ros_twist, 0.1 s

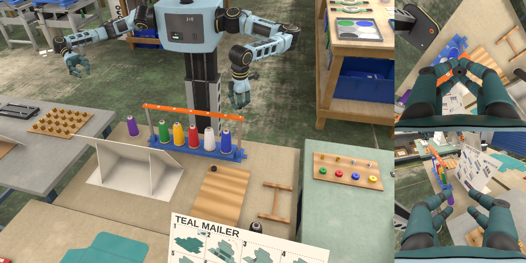R 365 -479 341, 43 81 -40, 88 -47 0, 28, tips 18 -22 131, 19 22 131, -19 22 131, -19 -22 131. L 436 333 298, 0 0 -100, 73 69 0, 0, tips 19 5 130, 19 -10 130, -19 -8 131, -19 5 131. Base. Camera 1393 500 968, -72 -27 -64, -30 95 -7

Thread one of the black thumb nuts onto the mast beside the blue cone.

right_twist: {linear: {x: -0.001, y: 0.006, z: 0.003}, angular: {x: 0.00, y: 0.00, z: 0.00}}
right_gripper: {position: 0.028}
right_thumb: {thumb_x: 0.000, thumb_y: 0.000, thumb_z: 0.000}
right_index: {index_x: 0.000, index_y: 0.000, index_z: 0.000}
right_middle: {middle_x: 0.000, middle_y: 0.000, middle_z: 0.000}
right_ring: {ring_x: 0.000, ring_y: 0.000, ring_z: 0.000}
left_twist: {linear: {x: 0.000, y: 0.000, z: 0.000}, angular: {x: 0.00, y: 0.00, z: 0.00}}
left_gripper: {position: 0.000}
left_thumb: {thumb_x: 0.000, thumb_y: 0.000, thumb_z: 0.000}
left_index: {index_x: 0.000, index_y: 0.000, index_z: 0.000}
left_middle: {middle_x: 0.000, middle_y: 0.000, middle_z: 0.000}
left_ring: {ring_x: 0.000, ring_y: 0.000, ring_z: 0.000}
cmd_vel: {linear: {x: -0.001, y: 0.004}, angular: {z: 0.00}}
